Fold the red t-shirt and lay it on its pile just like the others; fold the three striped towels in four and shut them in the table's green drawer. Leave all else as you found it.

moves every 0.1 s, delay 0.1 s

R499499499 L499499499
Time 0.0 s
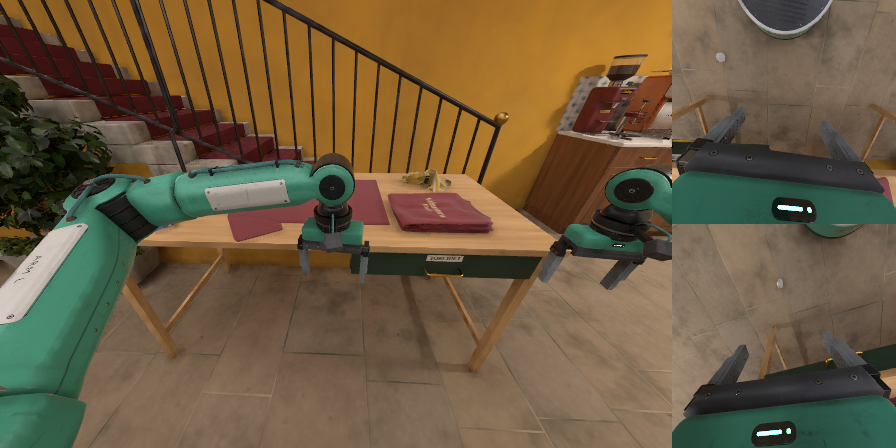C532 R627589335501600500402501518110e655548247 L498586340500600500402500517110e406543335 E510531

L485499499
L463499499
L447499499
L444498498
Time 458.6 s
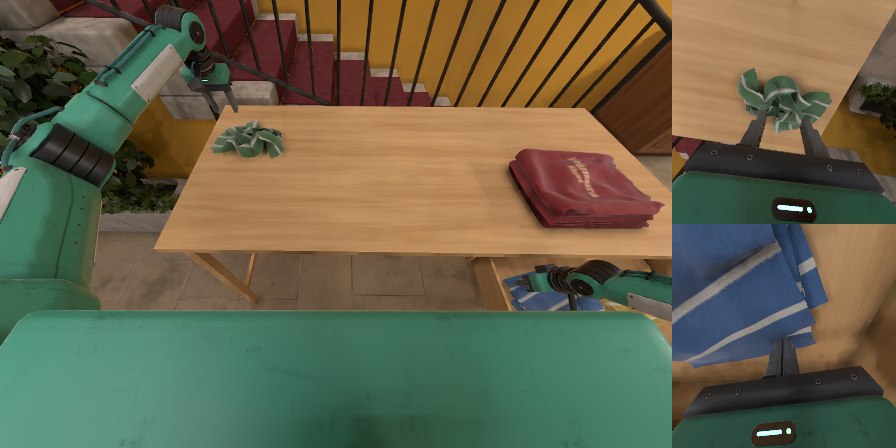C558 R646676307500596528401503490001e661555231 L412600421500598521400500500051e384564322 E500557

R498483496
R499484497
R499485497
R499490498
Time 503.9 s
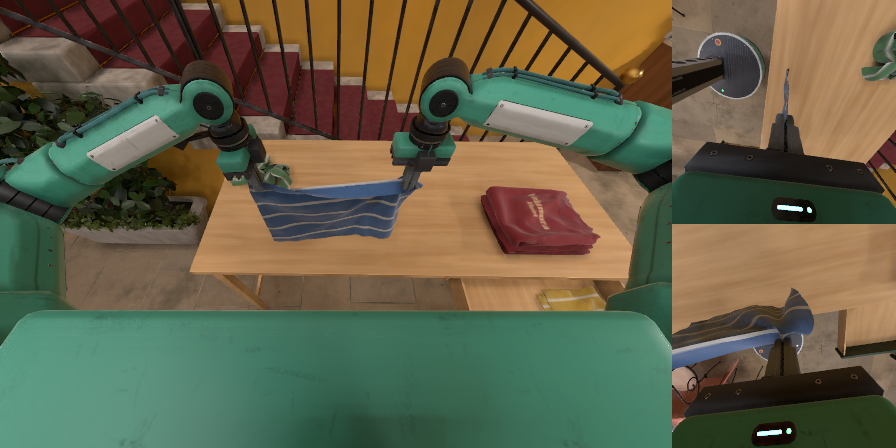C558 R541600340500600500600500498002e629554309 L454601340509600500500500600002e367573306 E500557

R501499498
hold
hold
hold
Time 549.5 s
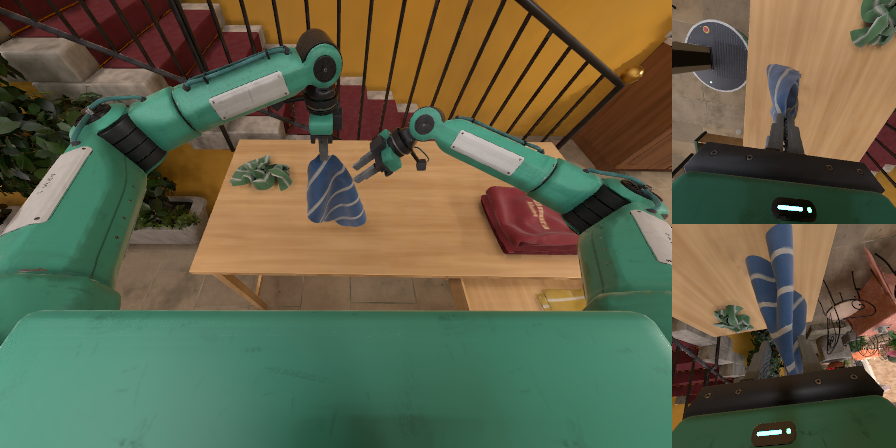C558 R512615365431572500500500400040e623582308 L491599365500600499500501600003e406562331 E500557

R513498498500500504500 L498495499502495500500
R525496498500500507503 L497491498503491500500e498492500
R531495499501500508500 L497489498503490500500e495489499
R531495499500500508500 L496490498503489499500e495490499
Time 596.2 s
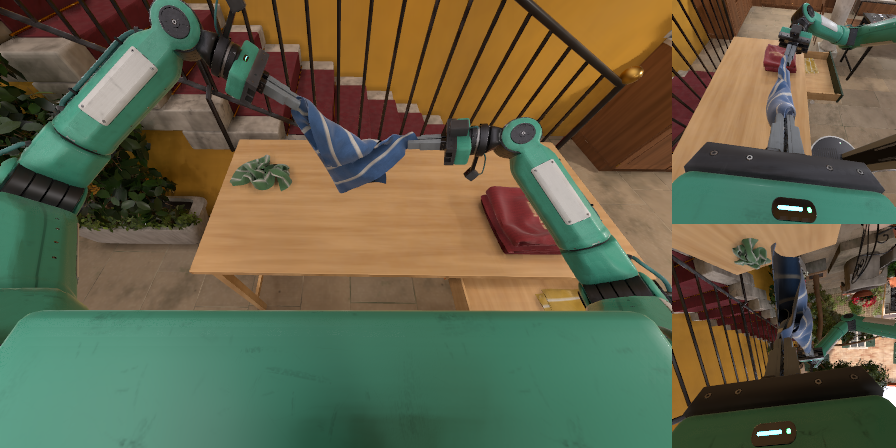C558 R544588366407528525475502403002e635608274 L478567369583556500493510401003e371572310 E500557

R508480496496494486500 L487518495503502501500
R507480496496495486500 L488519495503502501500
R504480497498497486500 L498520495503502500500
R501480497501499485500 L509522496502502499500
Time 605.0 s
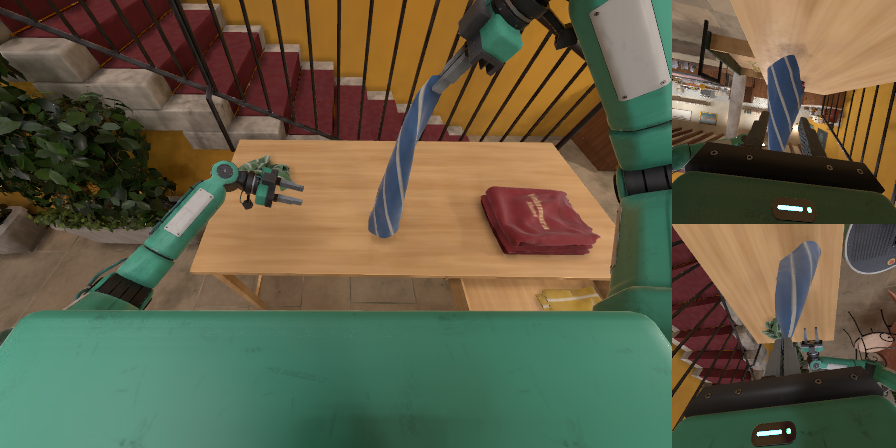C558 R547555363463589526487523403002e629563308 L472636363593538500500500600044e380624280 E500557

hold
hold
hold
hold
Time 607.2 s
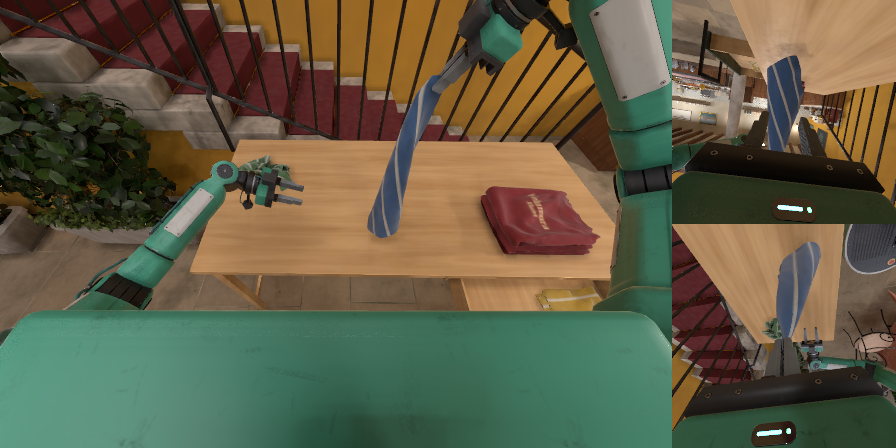C558 R547555363463589526487523403002e629563308 L472636363593538500500500600044e380624280 E500557

hold
hold
hold
hold
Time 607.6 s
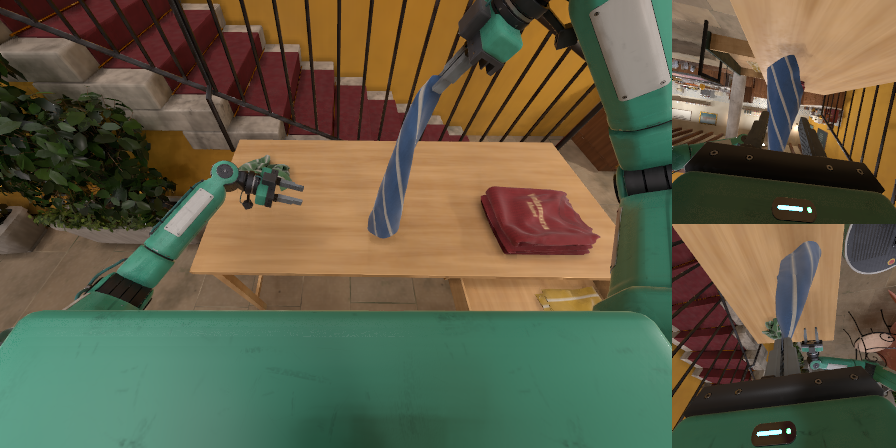C558 R547555363463589526487523403002e629563308 L472636363593538500500500600044e380624280 E500557

hold
hold
hold
hold
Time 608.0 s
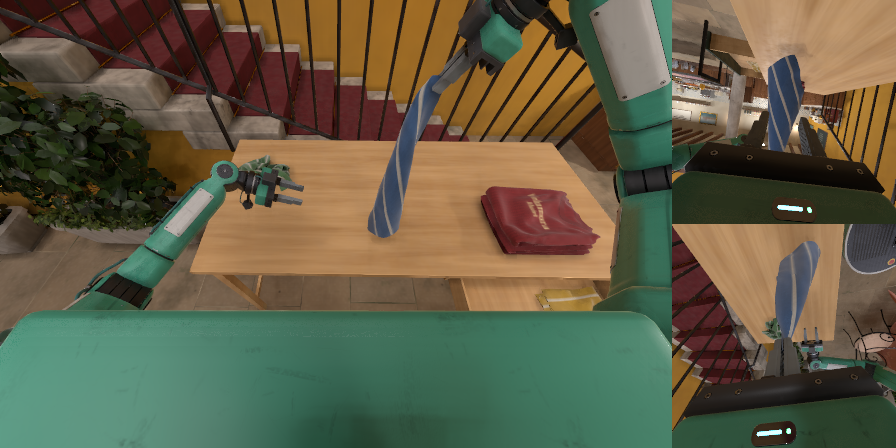C558 R547555363463589526487523403002e629563308 L472636363593538500500500600044e380624280 E500557

hold
R500499498501494498500
R500499498503488497500
R499499499504486496500e500497501
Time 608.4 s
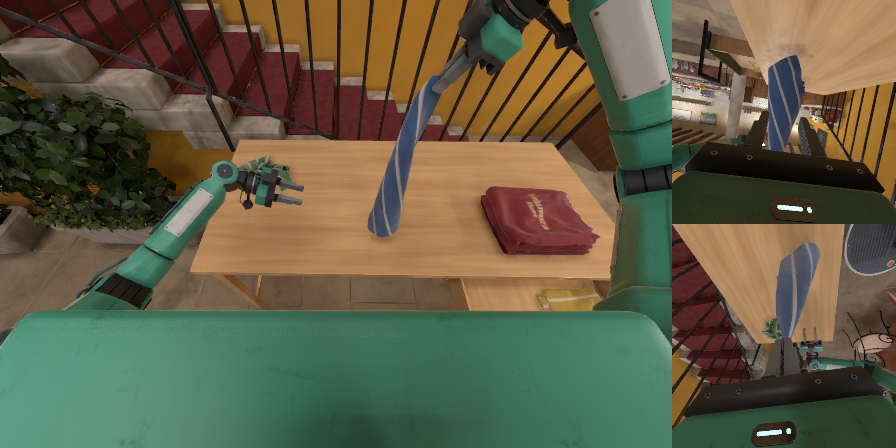C558 R547555363463590525491523403002e628563309 L472636363593538500500500600044e380624280 E500557

R499499499504486496500e500491501
R500498498504486496500e502488499
R500499498504486496500
R500499498504486496500
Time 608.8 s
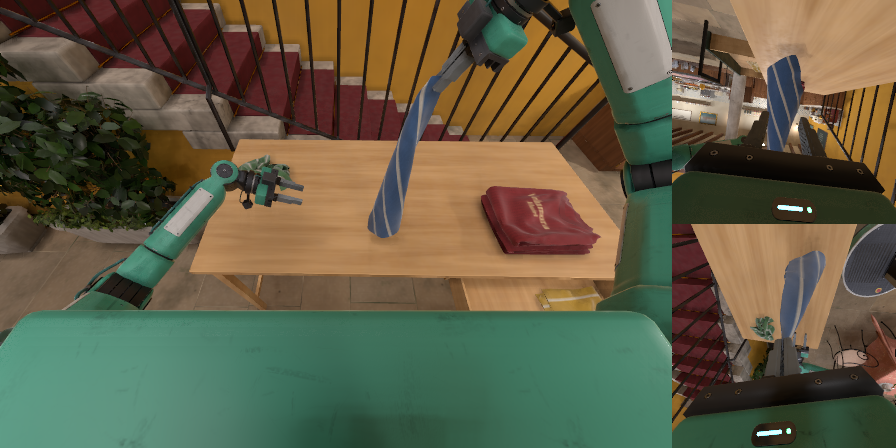C558 R547555362464591522513528405002e629560308 L472635363593538500500500600044e380624280 E500557

R500499499503486497500
R500499499503486497500
R500499499504486496500e497496503
R500499498504486496500e501491500
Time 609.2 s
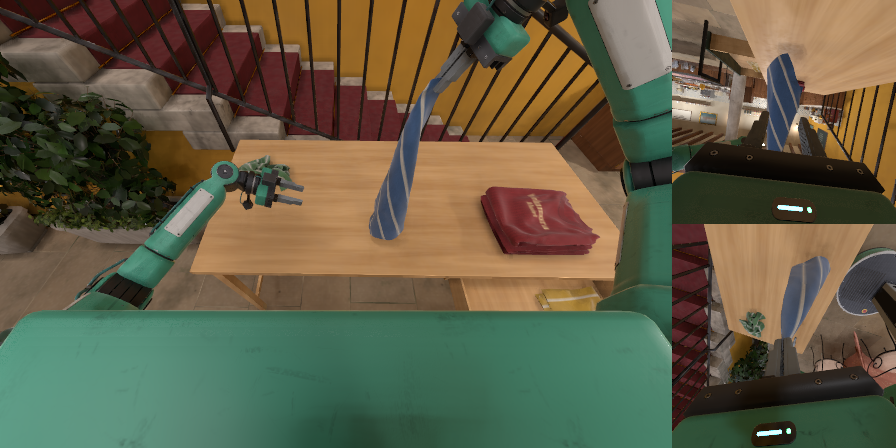C558 R547555363464592519535532412002e628560309 L472636363593538500500500600044e380624280 E500557

R500499498504486496500e503487498
R500498498504486497500
R500498497504486498500
R500500497504486498500
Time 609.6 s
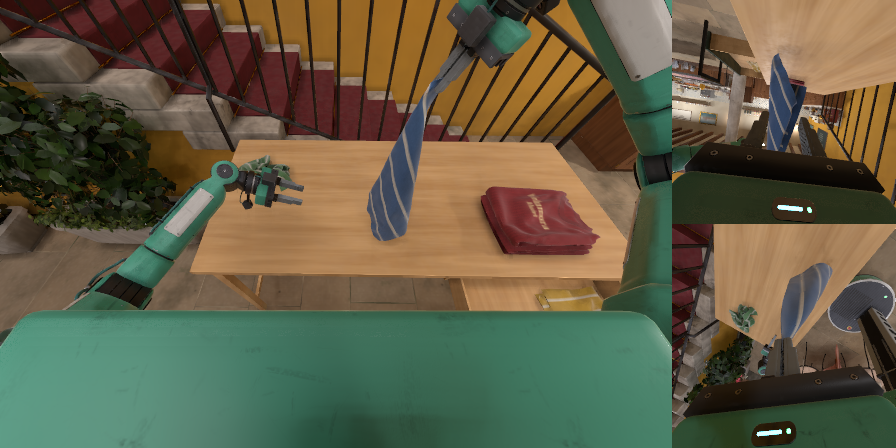C558 R547555362466593516557534425002e629556309 L472636363593538500500500600044e380624280 E500557

R500499497503486498500
R499499496503486498500
R499499496504485499500
R500499496504485499500
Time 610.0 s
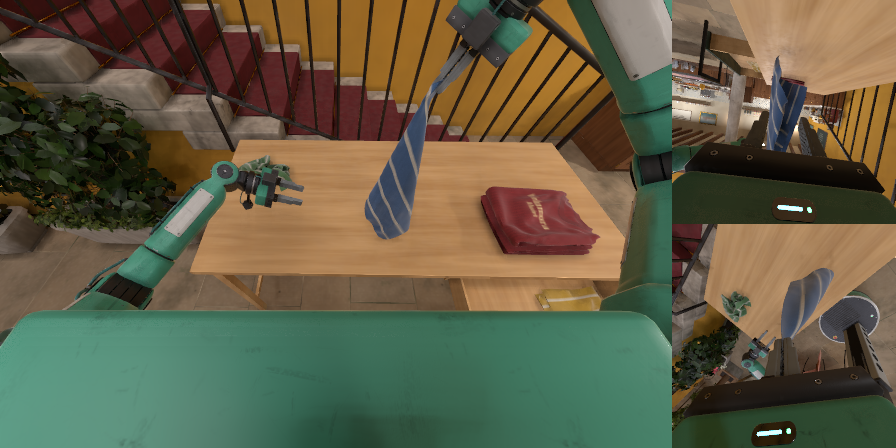C558 R547555361466593514573536441002e629557309 L472636363593538500500500600044e380624279 E500557

R500499497503486498500e502493499
R500499497503486498500e503488498 Le499499503
R500498497504486498500
R500498496504486498500
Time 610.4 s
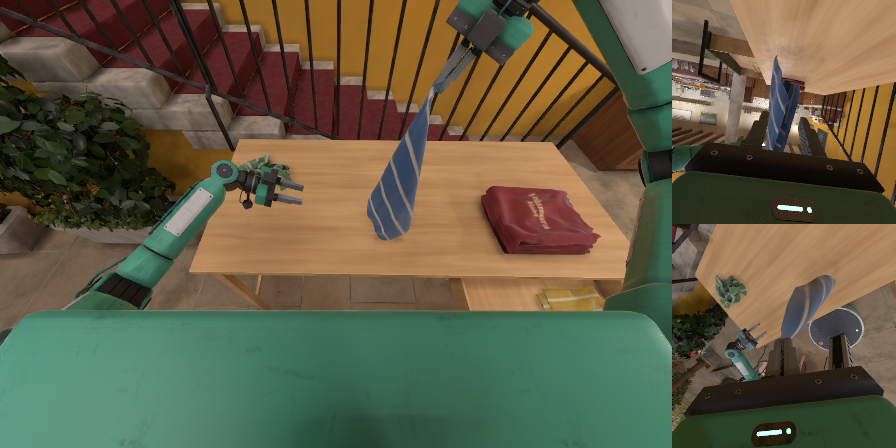C558 R547555361465593511584536458002e629553308 L472635363593538500500500600044e379623280 E500557

R500500496503487498500
R500499498502492499500
R500499499501497500500
hold
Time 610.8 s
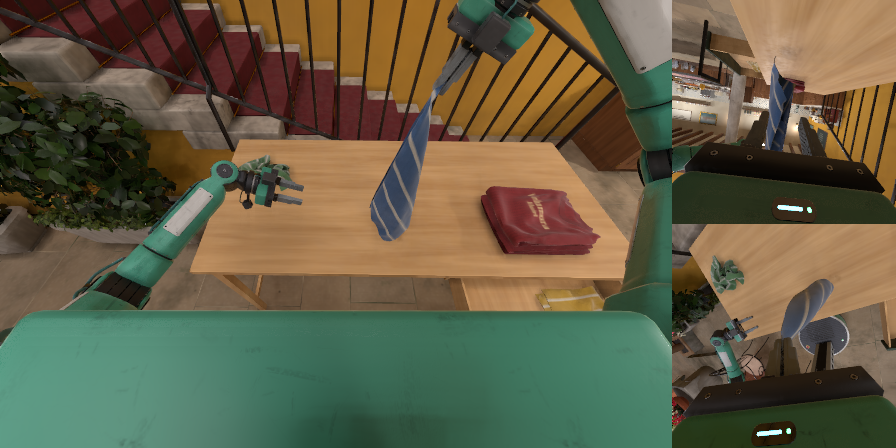C558 R547555360466594509590535475002e629554309 L472635363593538500500500600044e379623280 E500557

hold
hold
hold
hold
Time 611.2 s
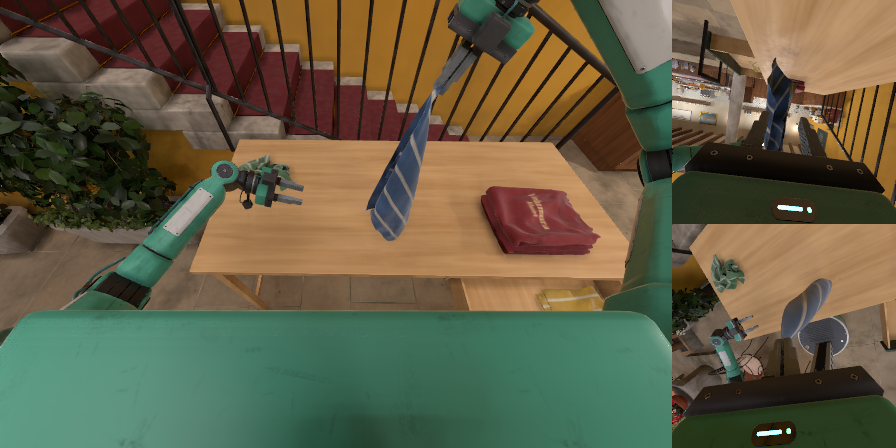C558 R547555360466594509591535476002e629554309 L472635363593538500500500600044e379623280 E500557

hold
hold
hold
hold
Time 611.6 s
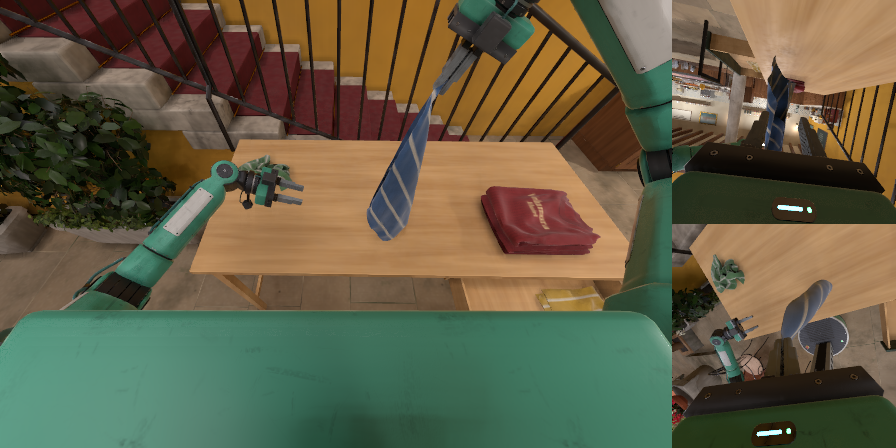C558 R547555360466594509591535476002e629554309 L472635363593538500500500600044e379623280 E500557

hold
hold
hold
hold
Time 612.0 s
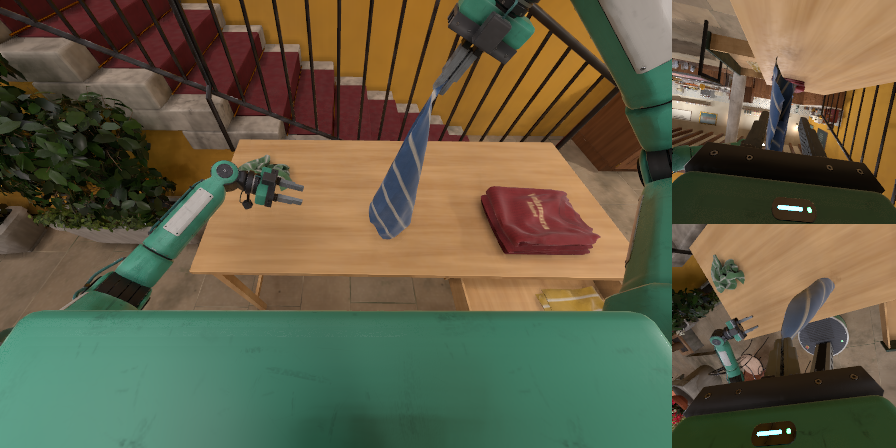C558 R547555360466594509591535476002e629554309 L472635363593538500500500600044e379623280 E500557

hold
hold
hold
hold
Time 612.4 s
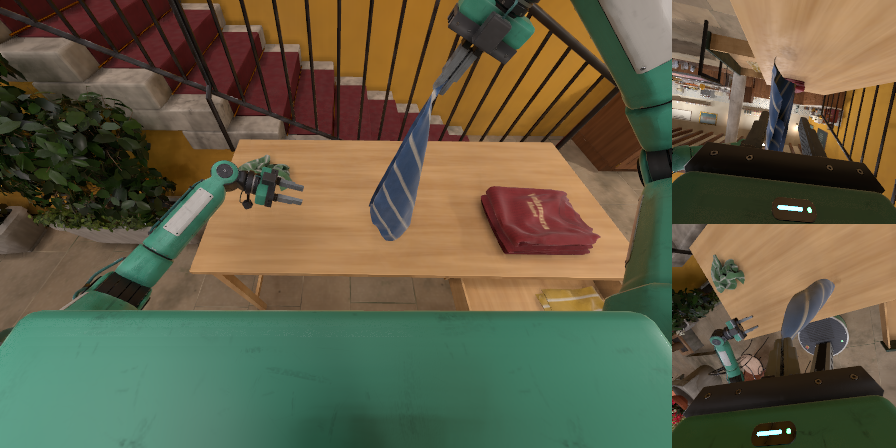C558 R547555360466594509591535476002e629554309 L472635363593538500500500600044e379623280 E500557

hold
hold
hold
hold
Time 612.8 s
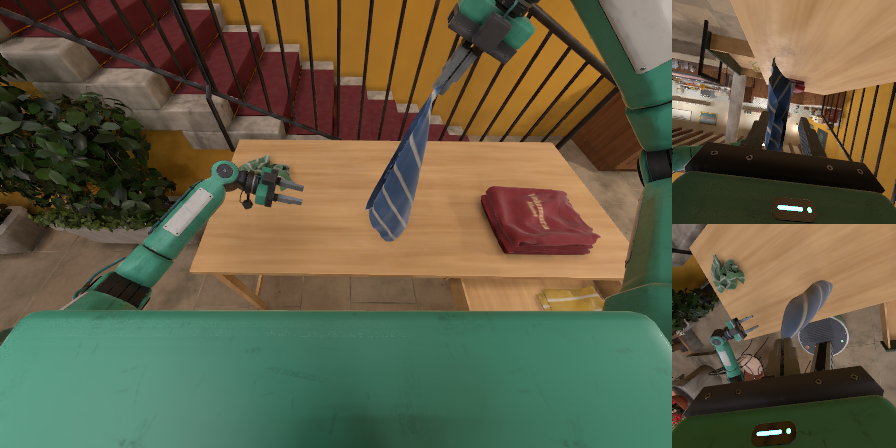C558 R547555360466594509591535476002e629554309 L472635363593538500500500600044e379623280 E500557

hold
hold
hold
hold
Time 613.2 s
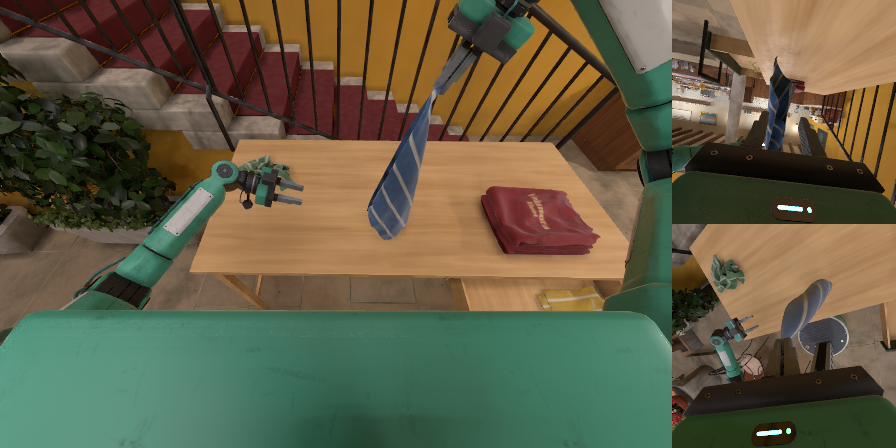C558 R547555360466594509591535476002e629554309 L472635363593538500500500600044e379623280 E500557

hold
hold
hold
hold
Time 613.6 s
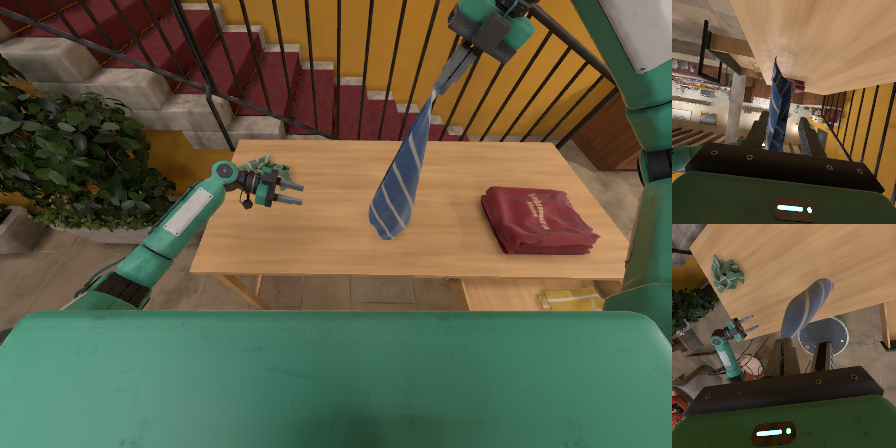C558 R547555360466594509591535476002e629554309 L472635363593538500500500600044e379623280 E500557

hold
hold
hold
hold
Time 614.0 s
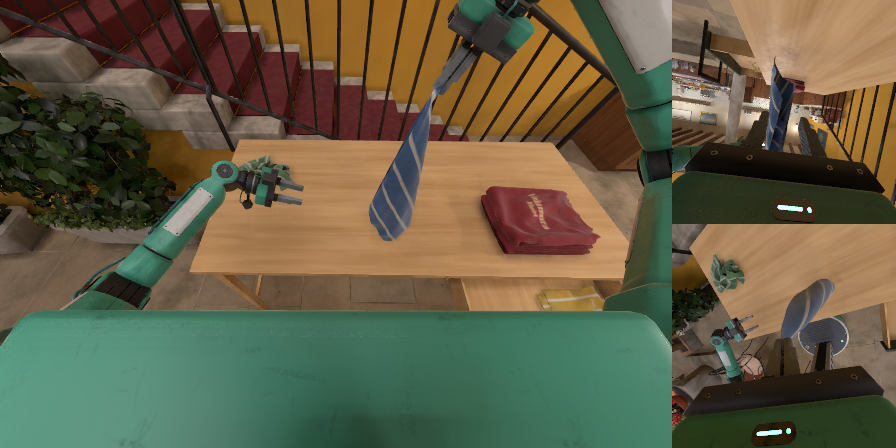C558 R547555360466594509591535476002e629554309 L472635363593538500500500600044e379623280 E500557

hold
hold
hold
hold
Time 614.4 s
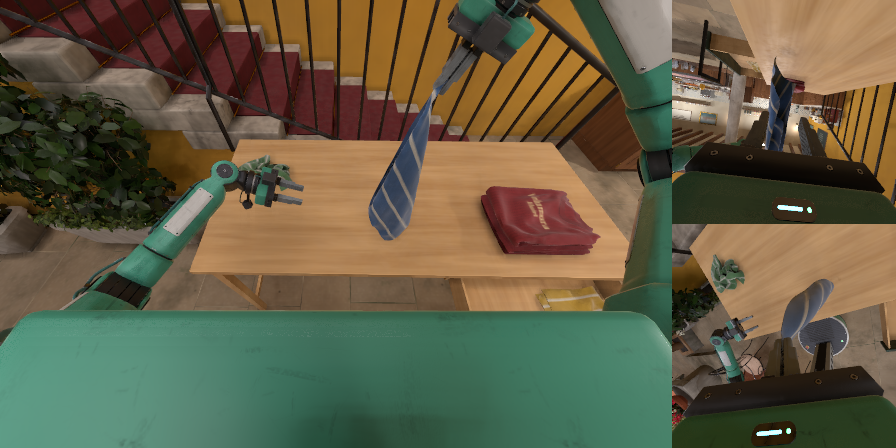C558 R547555360466594509591535476002e629554309 L472635363593538500500500600044e379623280 E500557

hold
hold
hold
hold
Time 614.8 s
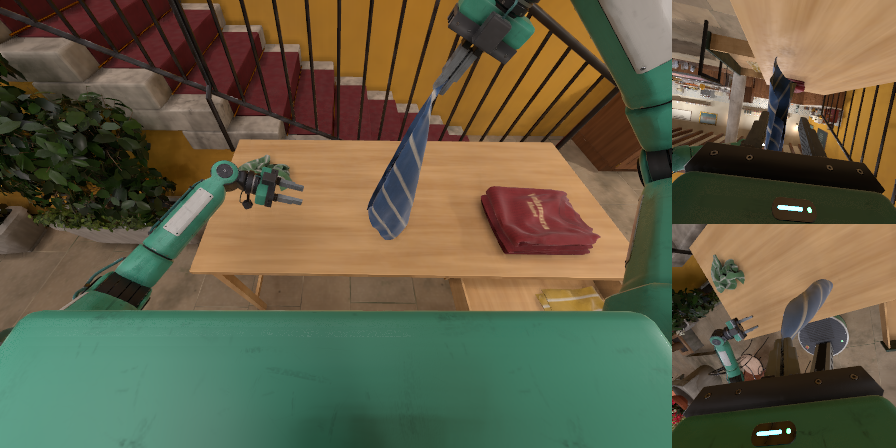C558 R547555360466594509591535476002e629554309 L472635363593538500500500600044e379623280 E500557

hold
hold
hold
hold
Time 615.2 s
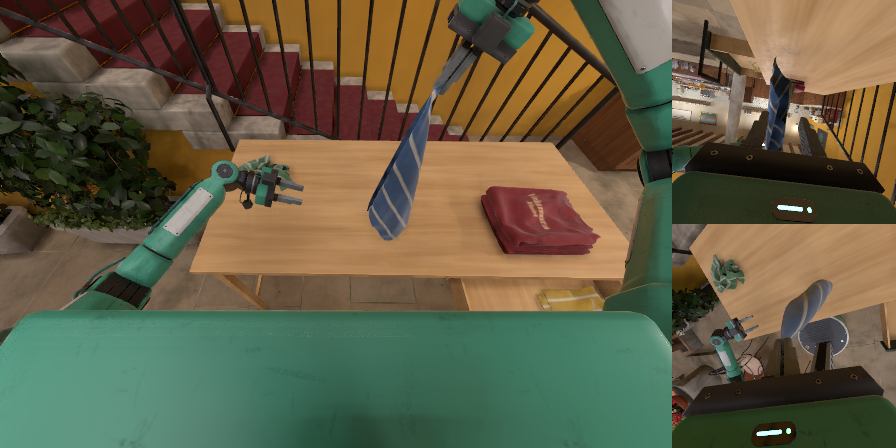C558 R547555360466594509591535476002e629554309 L472635363593538500500500600044e379623280 E500557

hold
hold
hold
hold
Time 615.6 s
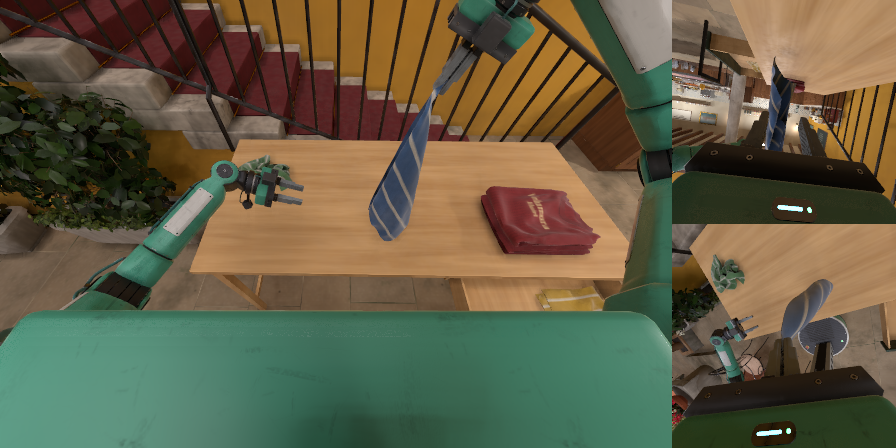C558 R547555360466594509591535476002e629554309 L472635363593538500500500600044e379623280 E500557

hold
hold
hold
hold
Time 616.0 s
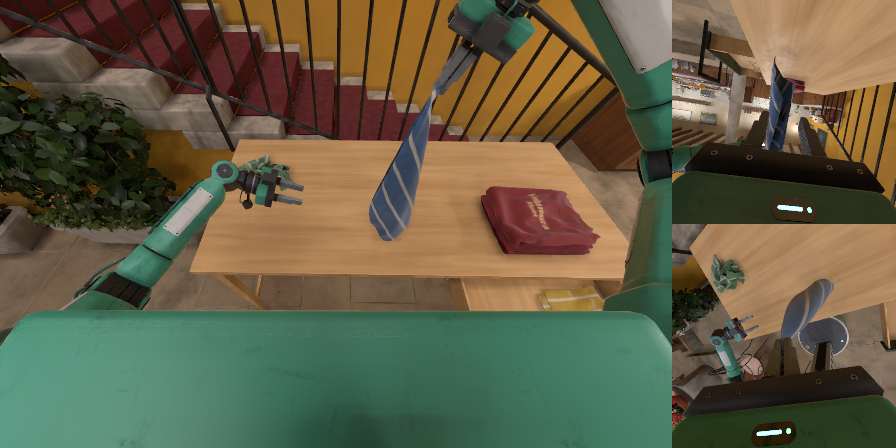C558 R547555360466594509591535476002e629554309 L472635363593538500500500600044e379623280 E500557

hold
R500494498 L517504501500500494500
R500489498 L534510504500500488500
R500487499e499489501 L541512505500500486500
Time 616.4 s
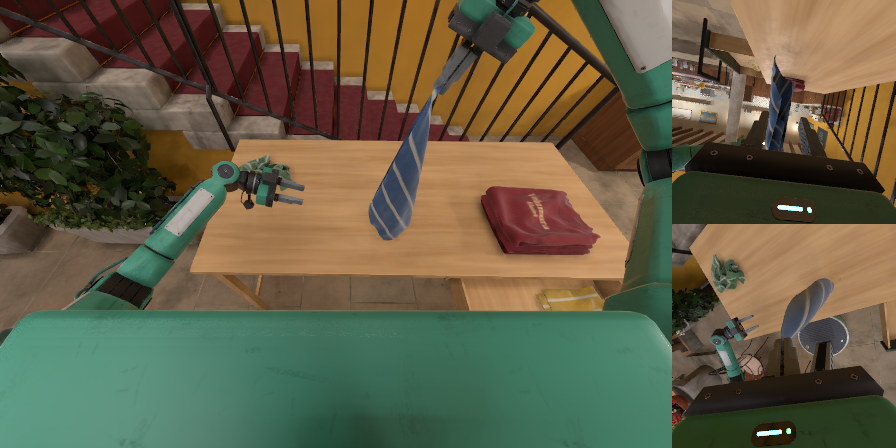C558 R547554360466594509591535476002e629553309 L475636363594534500500500600044e382625280 E500557

R501488499e498486501 L540511505500500486497
R500488498e498490501 L540512505500499486500e542521504
R499488498e496492503 L539511505500499486500
R499486498e497489502 L538510505501500487500
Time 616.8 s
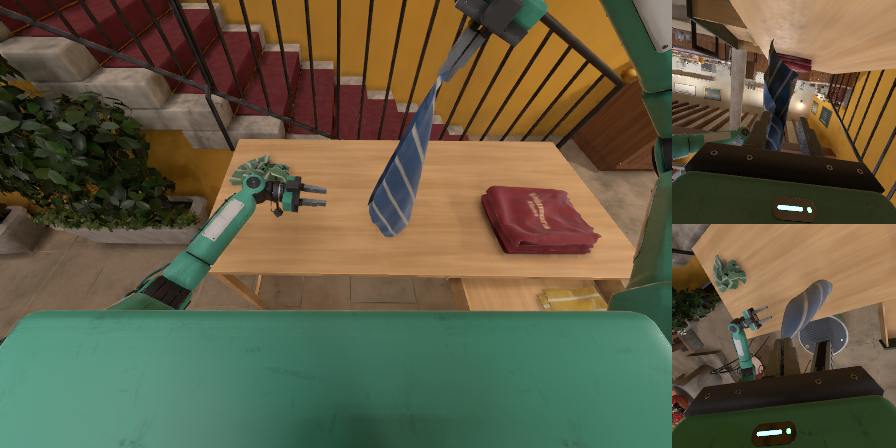C558 R547549360466594509591535476002e628548309 L493642366599514500500501600041e399635281 E500557

R500489498e498491501 L535512504500500488500
R500492499e498493501 L522506502500499492500
hold
L499499499
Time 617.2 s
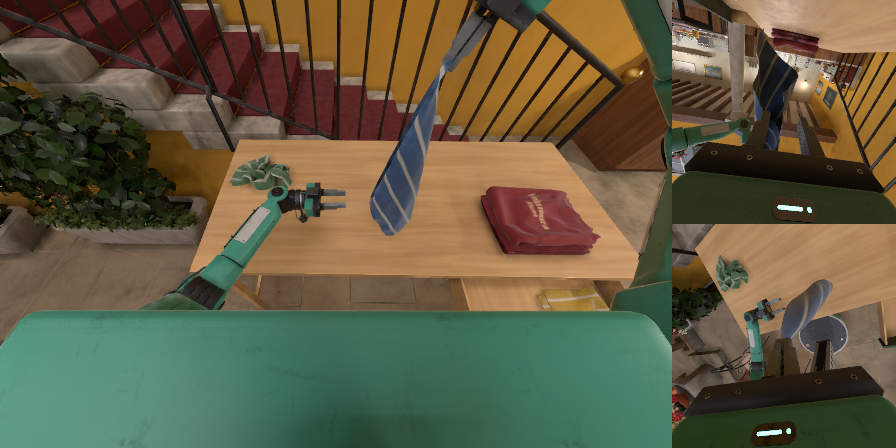C558 R547545360466594509591535476002e628545309 L507647367600497500500500600041e415640282 E500557

hold
hold
hold
L499499500
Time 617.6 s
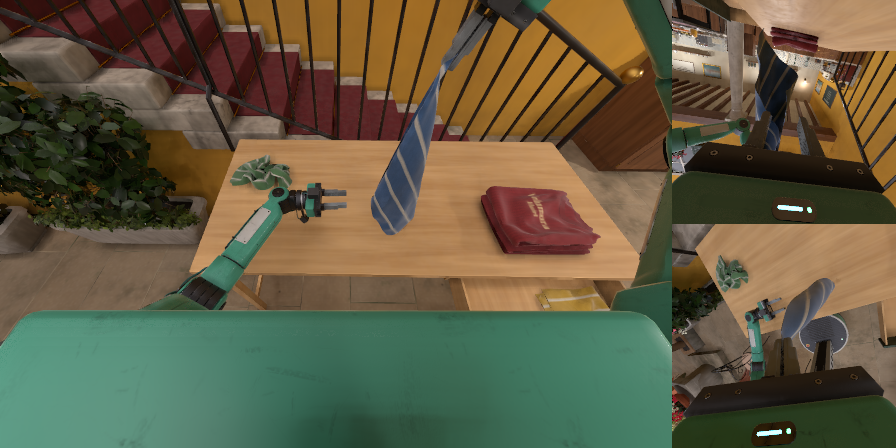C558 R547545360466594509591535476002e628545309 L507647368600497500500500600041e415640282 E500557

L498499500
hold
hold
hold
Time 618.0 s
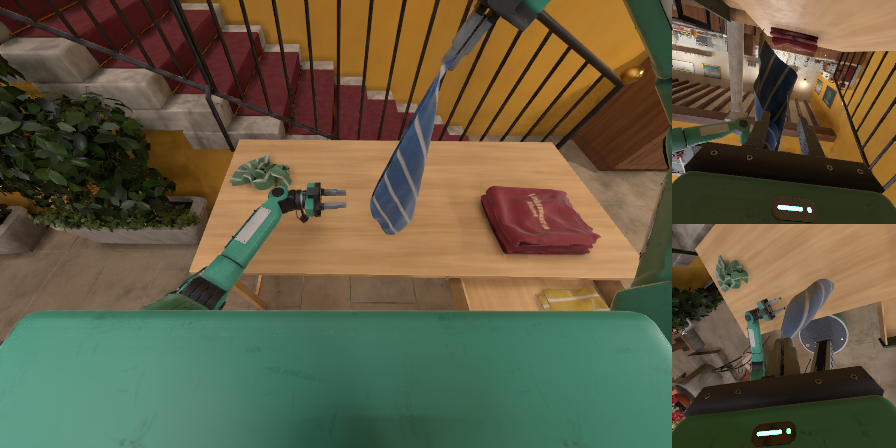C558 R547545360466594509591535476002e628545309 L507647368600497500500500600041e415640282 E500557

hold
hold
hold
hold
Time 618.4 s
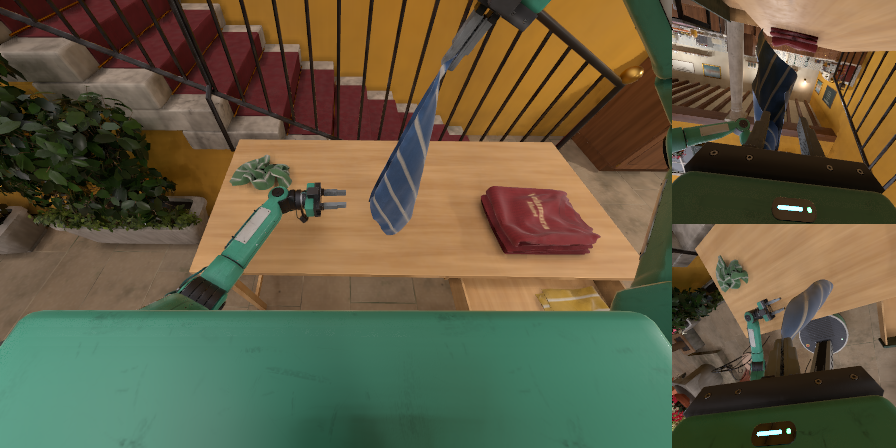C558 R547545360466594509591535476002e628545309 L507647368600497500500500600041e415640282 E500557

hold
hold
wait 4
L512499499501495496497
L524500498501490492500
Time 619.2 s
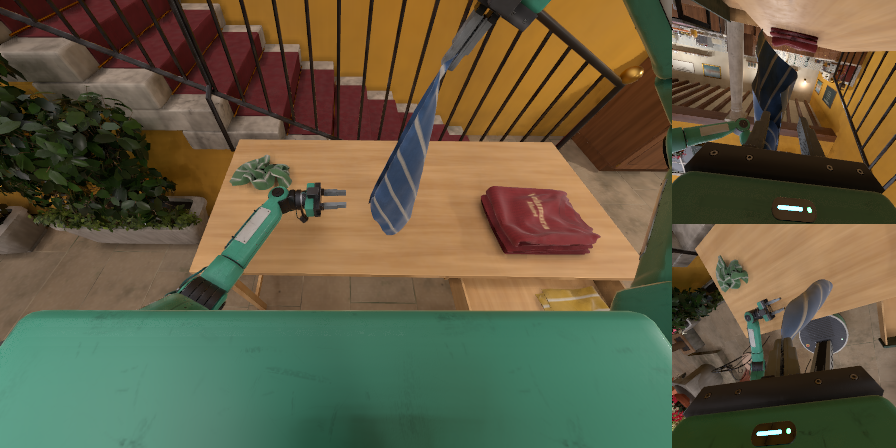C558 R547545360466594509591535476002e628545309 L507647368600496501499500600041e417641281 E500557

L530501497500489490500
L528501498501489491497
L524499500501493495500
L521498501
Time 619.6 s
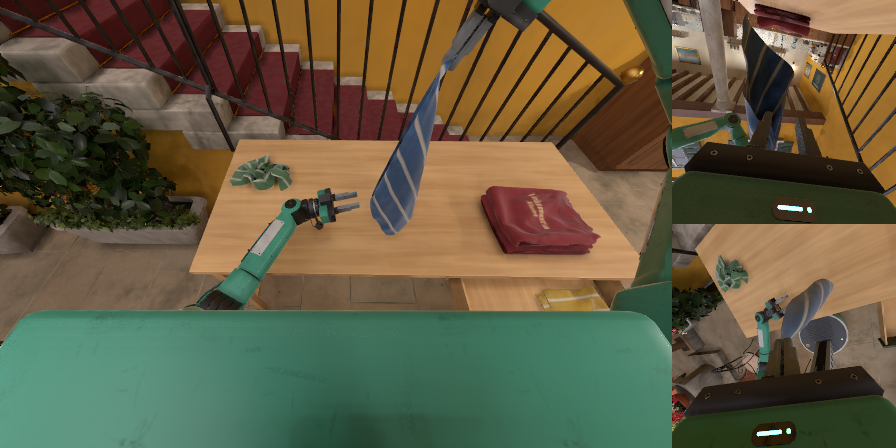C558 R547545360466594509591535476002e628545309 L519647368598484515485500599035e427645274 E500557

L518496503
L518496503500500500497
L519496502e512495509
L518497501e511495509
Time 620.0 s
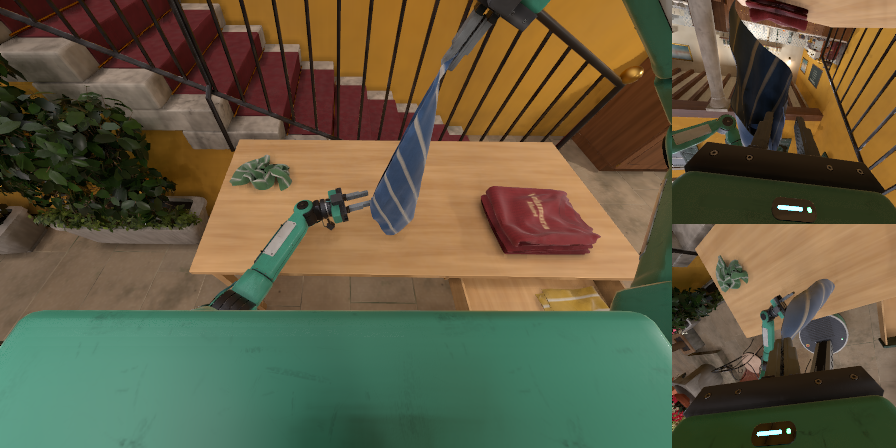C558 R547545360466594509591535476002e628545309 L529646369597483517483500599032e436645277 E500557

L510497501
hold
hold
L498499498500500500489
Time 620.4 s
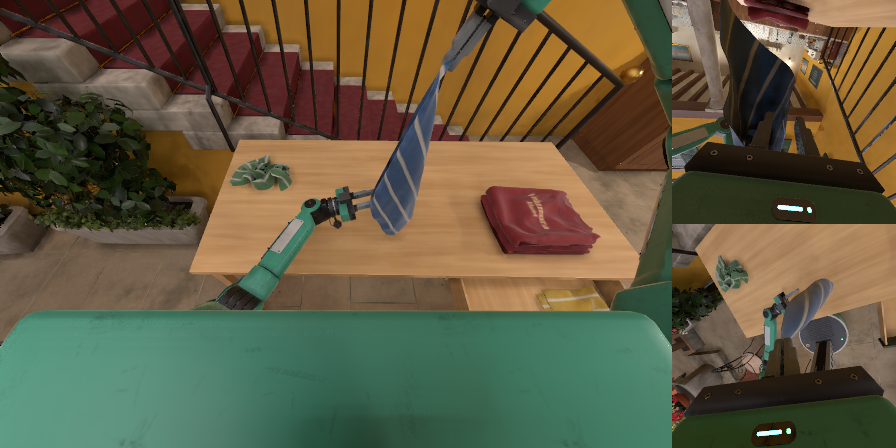C558 R547545360466594509590535476002e628545309 L533646370597483517483499599032e437644278 E500557

L499499498
hold
hold
L499499499500500499490
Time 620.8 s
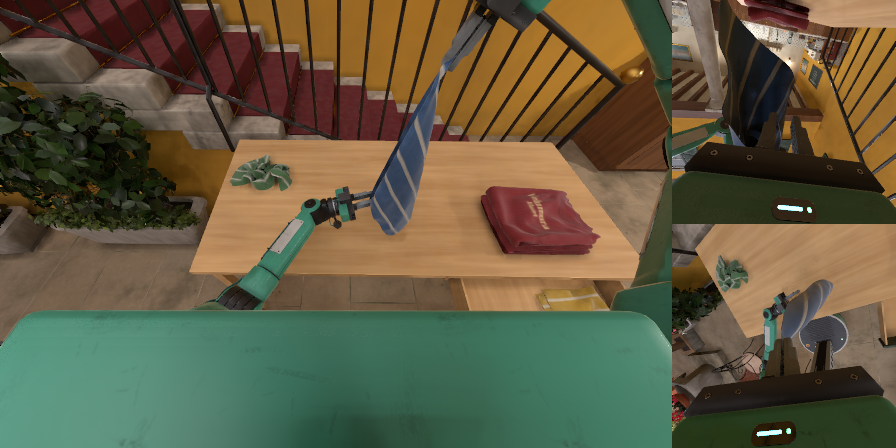C558 R547545360466594509591535476002e628545309 L533646369597483517483500599021e437644278 E500557

hold
hold
hold
L499499499500500500489
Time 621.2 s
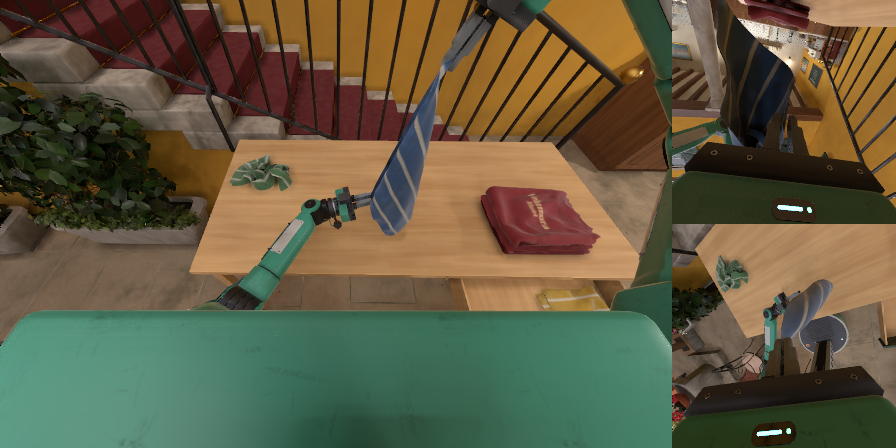C558 R547545360466594509591535476002e628545309 L533646370597482517483500599011e437644278 E500557

hold
hold
hold
hold
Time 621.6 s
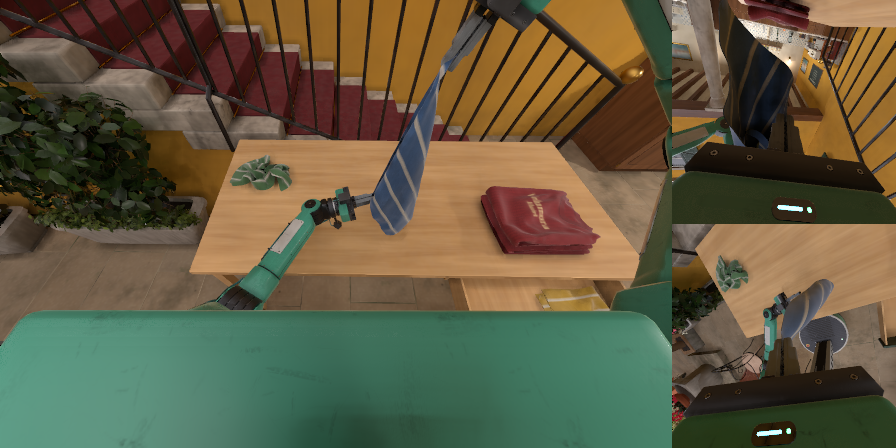C558 R547545360466594509591535476002e628545309 L533646370597483517483500599002e437644278 E500557

hold
hold
hold
hold
R499505496501496500500 L487493495499500506500
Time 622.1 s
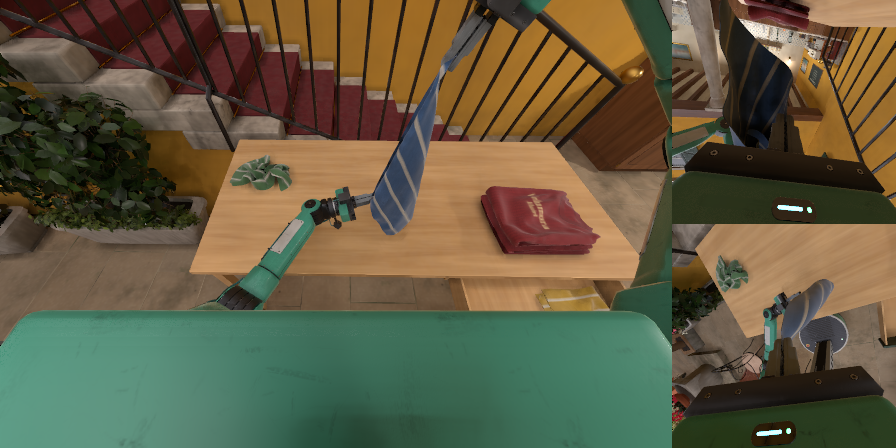C558 R547545360466594509591535476002e628545309 L533646370597483517483500599002e437644278 E500557

R499511494502491500500 L476489491498501513500
R499512492503490500500 L471487489498502515500
R499512492503490500500 L471487490498502514500
R500513493503490501500 L472488490498503514500
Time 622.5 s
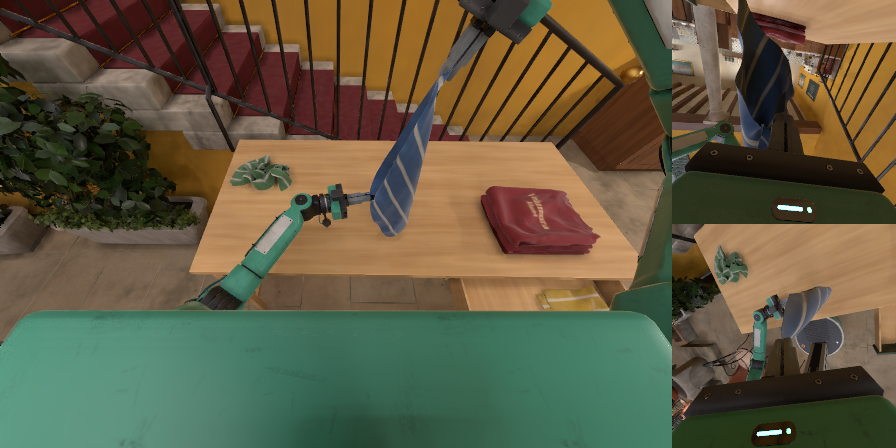C558 R547549358465593508592536486002e629548308 L525643367599498516484500599002e423643278 E500557

R501513493503490501500 L472487490498503514500e454480514
R501512493503490500500 L472487490498502514500
R500512493503490500500 L471488490498502515500
R500512493503490500500 L471488490498503515500
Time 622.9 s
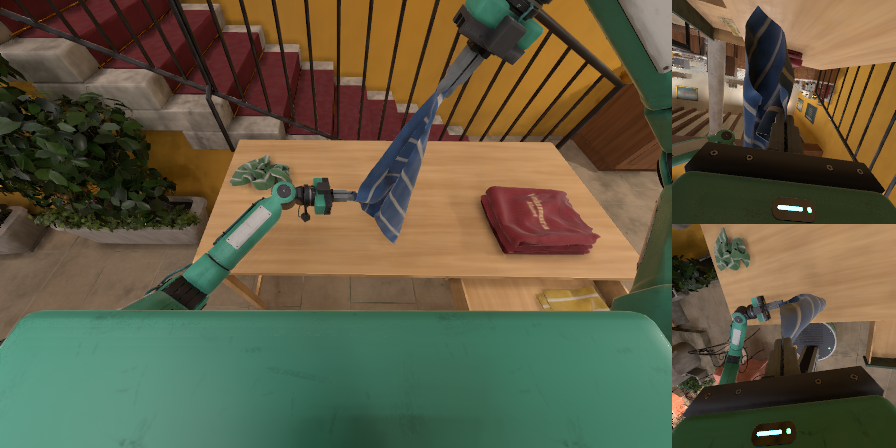C558 R548556356463593506593536504002e633553305 L511637363597522513487500599002e398633284 E500557

R500513493503490500500 L471487490498503514500
R501516492503491500500 L472486489499502514500
R501519492502491501500 L473485489499502515500
R501519492502490501500 L473484490499503515500
